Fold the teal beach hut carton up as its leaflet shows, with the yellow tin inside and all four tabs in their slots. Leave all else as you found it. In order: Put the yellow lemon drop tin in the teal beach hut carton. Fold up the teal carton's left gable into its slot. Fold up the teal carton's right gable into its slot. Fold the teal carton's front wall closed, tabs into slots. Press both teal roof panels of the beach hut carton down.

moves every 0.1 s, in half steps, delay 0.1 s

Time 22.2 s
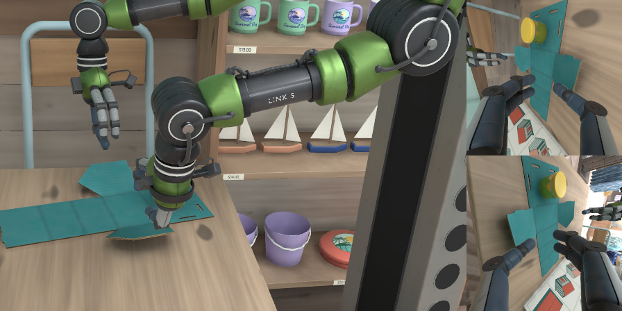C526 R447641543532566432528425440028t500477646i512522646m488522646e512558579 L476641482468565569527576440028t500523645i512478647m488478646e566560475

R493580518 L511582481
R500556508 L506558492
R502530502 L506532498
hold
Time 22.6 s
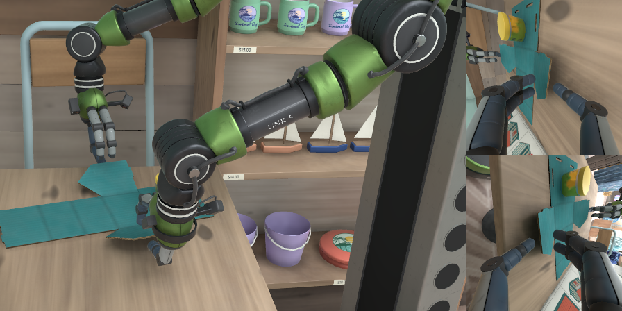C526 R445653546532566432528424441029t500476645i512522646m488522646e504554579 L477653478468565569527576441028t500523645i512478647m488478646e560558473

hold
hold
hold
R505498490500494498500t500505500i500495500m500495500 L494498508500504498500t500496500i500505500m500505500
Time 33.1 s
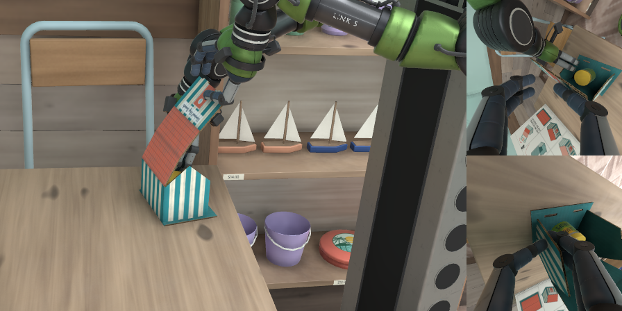C526 R482651539489585449554462425000t500497640i512509647m488509646e564560595 L498603526454565561535576446028t500523645i512478647m488478646e600562479

L566572529
L553576525
L537576520
L523578515t500500501
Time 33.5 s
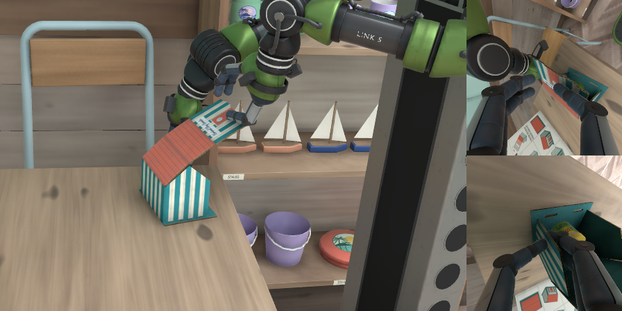C526 R482651539489585449554462425000t500497640i512509647m488509646e564560595 L507614530454564561535576446028t500523645i512478647m488478646e607561475

L506576508
L496572502t500502501
L486560499
L482550495t500504501
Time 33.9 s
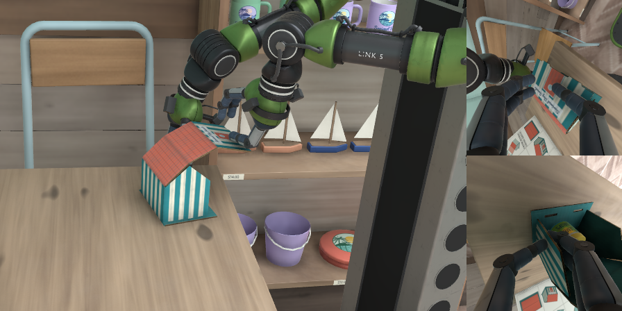C526 R482651539489585448554461425000t500498640i512509647m488509647e564560595 L507626531454564561535576446026t500521645i512478647m488478646e606561476

L479540491t500505501
L481530491
L492510494t500506501
Rt500520488i500474485m500474486 L502488502
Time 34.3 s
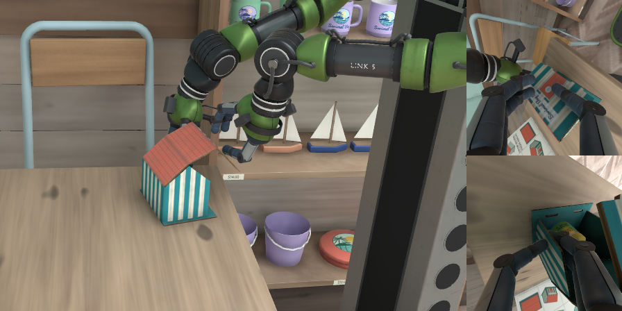C526 R482651539490585448554461425000t500498640i512510647m488510647e564560595 L505631530454564561535576446026t500521645i512478647m488478646e603562477

L508458506t500507502
L508434504
L492418496t500504501
L475418485
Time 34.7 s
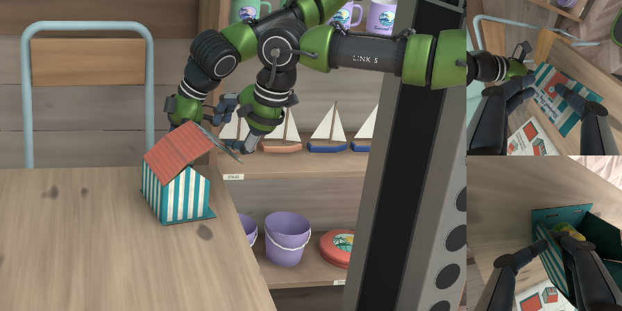C526 R482651539489585449553461425000t500498640i512510647m488510647e564560595 L506622531454565561535576446031t500526646i512478647m488478646e605561476

L457426476t500501500
L448438473
L459460478t500499500
hold
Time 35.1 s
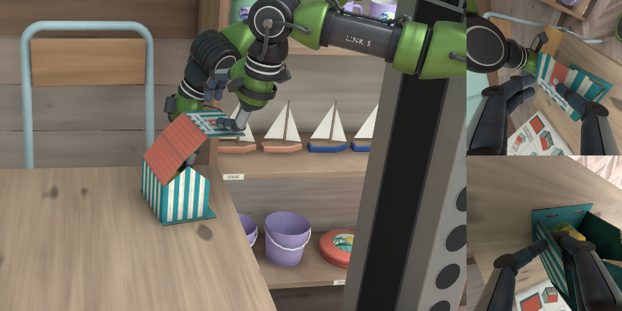C526 R482651539489585449553462425000t500498640i512510647m488510647e564560595 L499612527454564561535576446031t500526646i512478647m488478646e601562479

Lt500499499
Lt500499499
Lt500499499
Lt500499500
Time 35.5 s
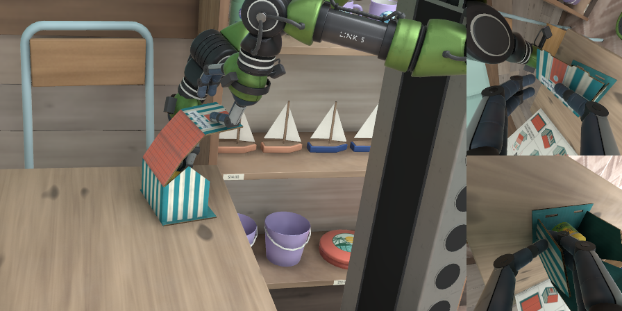C526 R482651539489585449553462425000t500498640i512510647m488510647e564560595 L498611526454564561535576446029t500524645i512478647m488478646e601562479

hold
L500500500t500499500
L498500500
hold
